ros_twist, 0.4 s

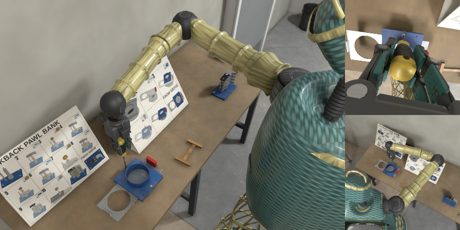R 659 -132 1089, 0 0 -100, -60 -80 0, 31. Base. Camera 377 542 2028, 8 -67 -74, -99 -12 0

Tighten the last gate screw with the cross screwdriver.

twist: {linear: {x: 0.004, y: 0.001, z: 0.000}, angular: {x: -0.01, y: 0.00, z: -1.96}}
gripper: {position: 0.010}
cmd_vel: {linear: {x: 0.000, y: 0.000}, angular: {z: 0.000}}
